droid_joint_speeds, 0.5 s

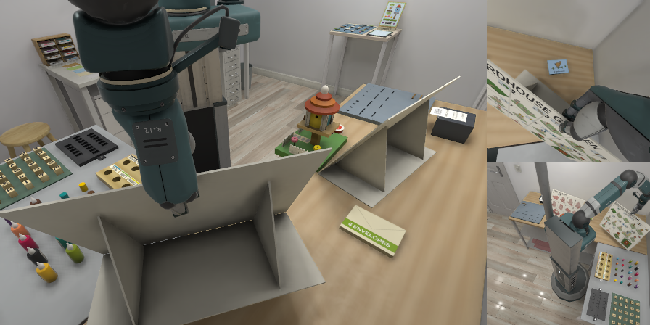R joints 14 52 73 54 -4, 620 -129 1125, -57 11 -82, 80 -15 -58, 0, tips 15 40 124, 23 51 125, 8 52 124. Torso joints 869. Base. Camera 884 -141 1357, -74 27 -62, 36 93 -2

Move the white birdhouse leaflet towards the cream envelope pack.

[-0.22, -0.10, 0.23, -0.12, -0.48, 1.00, 0.000, 0.000, 0.000, 0.000, 0.000, 0.000, 0.000, 0.000, 0.000, 0.000, 0.000, 0.000, 0.000]
